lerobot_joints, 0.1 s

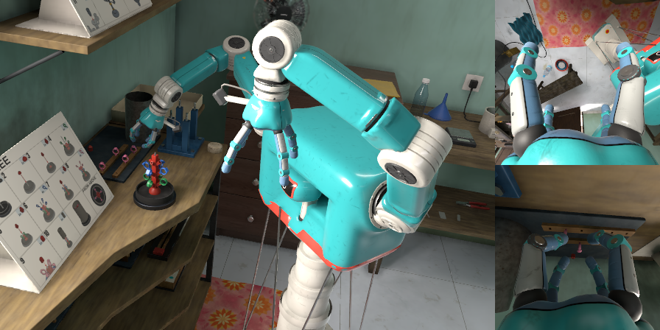R joints 73 121 -82 124 79 -59 20, 357 -574 915, 33 -28 -90, 94 18 29, 42, tips 0 -28 123, 28 0 123, 0 27 123, -28 0 123. L joints 140 56 -92 70 -47 115 -41, 412 204 1260, 0 0 -100, 0 -100 0, 126, tips 0 73 123, 73 0 123, 0 -73 123, -73 0 123. Torso joints 353. Base. Camera 864 817 1679, -49 -72 -49, -85 51 10
{"right_j1.pos": 72.5, "right_j2.pos": 121.5, "right_j3.pos": -82.0, "right_j4.pos": 124.3, "right_j5.pos": 79.1, "right_j6.pos": -59.1, "right_j7.pos": 19.7, "right_grip.pos": 33, "right_thumb_x.pos": 0.0, "right_thumb_y.pos": -27.6, "right_thumb_z.pos": 123.0, "right_index_x.pos": 27.9, "right_index_y.pos": 0.0, "right_index_z.pos": 122.8, "right_middle_x.pos": 0.0, "right_middle_y.pos": 27.5, "right_middle_z.pos": 122.9, "right_ring_x.pos": -27.6, "right_ring_y.pos": 0.0, "right_ring_z.pos": 123.0, "left_j1.pos": 140.3, "left_j2.pos": 56.5, "left_j3.pos": -91.6, "left_j4.pos": 70.3, "left_j5.pos": -46.9, "left_j6.pos": 115.1, "left_j7.pos": -41.1, "left_grip.pos": 100, "left_thumb_x.pos": 0.0, "left_thumb_y.pos": 72.7, "left_thumb_z.pos": 123.1, "left_index_x.pos": 72.8, "left_index_y.pos": 0.0, "left_index_z.pos": 123.1, "left_middle_x.pos": 0.0, "left_middle_y.pos": -72.8, "left_middle_z.pos": 123.1, "left_ring_x.pos": -72.8, "left_ring_y.pos": 0.0, "left_ring_z.pos": 123.1, "t1.pos": 352.9, "forward.pos": 0.0, "left.pos": 0.0, "turn_left.pos": 0.0}

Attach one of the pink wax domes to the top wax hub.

{"right_j1.pos": 73.8, "right_j2.pos": 121.7, "right_j3.pos": -89.8, "right_j4.pos": 121.9, "right_j5.pos": 71.5, "right_j6.pos": -52.0, "right_j7.pos": 24.3, "right_grip.pos": 33, "right_thumb_x.pos": 0.0, "right_thumb_y.pos": -28.2, "right_thumb_z.pos": 123.0, "right_index_x.pos": 28.0, "right_index_y.pos": 0.0, "right_index_z.pos": 122.8, "right_middle_x.pos": 0.0, "right_middle_y.pos": 27.6, "right_middle_z.pos": 122.8, "right_ring_x.pos": -27.7, "right_ring_y.pos": 0.0, "right_ring_z.pos": 123.0, "left_j1.pos": 140.2, "left_j2.pos": 56.6, "left_j3.pos": -91.6, "left_j4.pos": 70.5, "left_j5.pos": -47.0, "left_j6.pos": 115.0, "left_j7.pos": -41.1, "left_grip.pos": 100, "left_thumb_x.pos": 0.0, "left_thumb_y.pos": 72.7, "left_thumb_z.pos": 123.1, "left_index_x.pos": 72.8, "left_index_y.pos": 0.0, "left_index_z.pos": 123.1, "left_middle_x.pos": 0.0, "left_middle_y.pos": -72.8, "left_middle_z.pos": 123.1, "left_ring_x.pos": -72.8, "left_ring_y.pos": 0.0, "left_ring_z.pos": 123.1, "t1.pos": 353.7, "forward.pos": 0.0, "left.pos": 0.0, "turn_left.pos": 0.0}
